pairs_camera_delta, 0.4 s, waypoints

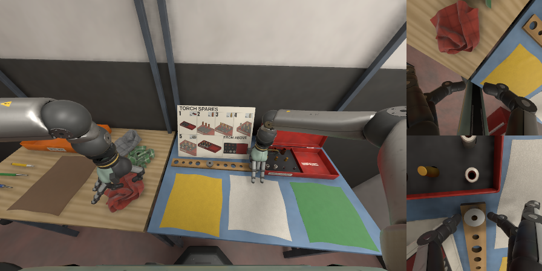R 273 163 742, 0 73 68, -7 68 -73, 49, tips 0 -34 145, 23 96 135, 0 33 147, -23 103 129. L -274 177 498, -1 71 71, 90 -31 32, 28, tips 0 24 129, 23 -102 129, 0 -22 131, -23 -103 129. Base. Head 0 45. Camera 671, 0 -70 -71

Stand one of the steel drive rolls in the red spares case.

R: grip=-4 thumb thumb_x=+0 thumb_y=+4 thumb_z=+0 index index_x=+0 index_y=+7 index_z=-6 middle middle_x=+0 middle_y=-3 middle_z=+0 ring ring_x=+0 ring_y=-1 ring_z=+1 | L: position x=+0 y=+0 z=+0 grip=+1 thumb thumb_x=+0 thumb_y=+1 thumb_z=+1 index index_x=+0 index_y=+0 index_z=-1 middle middle_x=+0 middle_y=+0 middle_z=+0 ring ring_x=+0 ring_y=+1 ring_z=+0 | base forward=+0 left=+0 turn_left=+0.0
